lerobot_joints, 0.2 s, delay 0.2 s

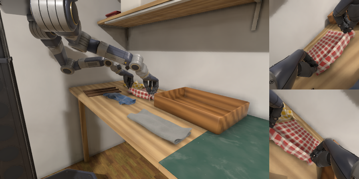R joints -59 76 111 85 -34 -42 -67, 580 -69 815, 12 2 -99, 98 18 12, 0, tips 13 43 123, 20 53 126, 3 47 124, -13 47 122, -28 49 109. L joints 46 44 -84 92 18 -59 38, 558 127 809, 12 -2 -99, -98 17 -12, 0, tips 13 -44 123, 22 -50 126, 5 -49 125, -13 -47 122, -28 -49 109. Torso joints 554. Base. Camera 0 -721 1070, 56 78 -27, 82 -58 1
{"right_j1.pos": -59.3, "right_j2.pos": 76.4, "right_j3.pos": 110.6, "right_j4.pos": 85.4, "right_j5.pos": -33.7, "right_j6.pos": -41.7, "right_j7.pos": -67.4, "right_grip.pos": 0, "right_thumb_x.pos": 13.0, "right_thumb_y.pos": 43.0, "right_thumb_z.pos": 123.3, "right_index_x.pos": 20.5, "right_index_y.pos": 52.6, "right_index_z.pos": 126.2, "right_middle_x.pos": 3.3, "right_middle_y.pos": 46.8, "right_middle_z.pos": 124.3, "right_ring_x.pos": -12.5, "right_ring_y.pos": 47.5, "right_ring_z.pos": 121.9, "right_little_x.pos": -27.8, "right_little_y.pos": 48.9, "right_little_z.pos": 109.4, "left_j1.pos": 45.7, "left_j2.pos": 43.8, "left_j3.pos": -84.0, "left_j4.pos": 92.4, "left_j5.pos": 18.3, "left_j6.pos": -59.1, "left_j7.pos": 37.9, "left_grip.pos": 0, "left_thumb_x.pos": 13.2, "left_thumb_y.pos": -43.6, "left_thumb_z.pos": 123.5, "left_index_x.pos": 21.8, "left_index_y.pos": -50.5, "left_index_z.pos": 125.7, "left_middle_x.pos": 4.7, "left_middle_y.pos": -48.7, "left_middle_z.pos": 124.7, "left_ring_x.pos": -12.7, "left_ring_y.pos": -47.0, "left_ring_z.pos": 122.0, "left_little_x.pos": -27.8, "left_little_y.pos": -49.2, "left_little_z.pos": 109.3, "t1.pos": 553.8, "forward.pos": 0.0, "left.pos": 0.0, "turn_left.pos": 0.0}

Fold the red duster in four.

{"right_j1.pos": -53.3, "right_j2.pos": 77.0, "right_j3.pos": 112.0, "right_j4.pos": 76.2, "right_j5.pos": -43.2, "right_j6.pos": -38.8, "right_j7.pos": -62.2, "right_grip.pos": 0, "right_thumb_x.pos": 18.4, "right_thumb_y.pos": 68.1, "right_thumb_z.pos": 111.1, "right_index_x.pos": 19.4, "right_index_y.pos": 33.1, "right_index_z.pos": 117.5, "right_middle_x.pos": 4.6, "right_middle_y.pos": 42.1, "right_middle_z.pos": 121.4, "right_ring_x.pos": -12.6, "right_ring_y.pos": 47.4, "right_ring_z.pos": 122.0, "right_little_x.pos": -27.8, "right_little_y.pos": 48.8, "right_little_z.pos": 109.4, "left_j1.pos": 39.3, "left_j2.pos": 47.1, "left_j3.pos": -80.6, "left_j4.pos": 83.1, "left_j5.pos": 24.5, "left_j6.pos": -58.2, "left_j7.pos": 35.7, "left_grip.pos": 0, "left_thumb_x.pos": 18.3, "left_thumb_y.pos": -69.6, "left_thumb_z.pos": 110.2, "left_index_x.pos": 19.1, "left_index_y.pos": -31.7, "left_index_z.pos": 117.1, "left_middle_x.pos": 4.3, "left_middle_y.pos": -43.2, "left_middle_z.pos": 120.8, "left_ring_x.pos": -12.7, "left_ring_y.pos": -47.8, "left_ring_z.pos": 122.0, "left_little_x.pos": -27.7, "left_little_y.pos": -49.2, "left_little_z.pos": 109.3, "t1.pos": 553.3, "forward.pos": -0.2, "left.pos": -0.2, "turn_left.pos": 0.0}
